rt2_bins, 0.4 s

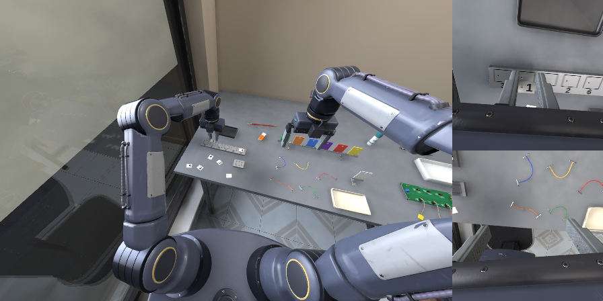R 428 -220 1021, 0 0 -100, 0 -100 0, 110. L 596 126 845, 0 0 -100, -19 -98 0, 24. Camera 49 7 1429, 62 6 -78, 10 -100 0

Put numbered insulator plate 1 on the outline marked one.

0 128 128 128 128 128 128 0 129 129 128 128 128 128 205
